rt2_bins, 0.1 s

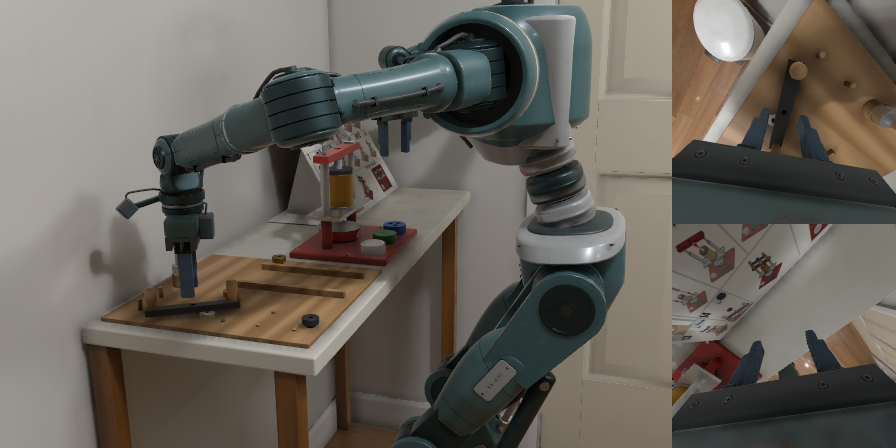R 348 -370 152, 0 0 -100, -48 -88 0, 59. L 465 373 56, 0 0 -100, 43 -90 0, 40. Base. Camera -170 1353 455, 35 -90 -26, -93 -36 -3

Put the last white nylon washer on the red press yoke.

0 128 128 128 128 128 128 118 128 128 125 128 128 128 163 128 128 128
